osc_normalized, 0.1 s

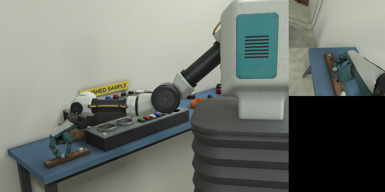R 664 -120 33, 0 0 -100, 98 18 0, 15, tips 15 31 125, 24 62 125, 7 62 125, -10 40 66, -22 39 60. Base. Camera 35 927 535, 26 -93 -24, -96 -26 -6

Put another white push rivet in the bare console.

[0.001, 0.001, -0.002, 0.000, 0.000, 0.000, 1.00, 0.001, 0.013, 0.000, 0.000, -0.010, 0.000, 0.002, -0.012, 0.000, 0.000, 0.000, 0.000, 0.000, 0.000, 0.000, 0.000, 0.000, 0.000]
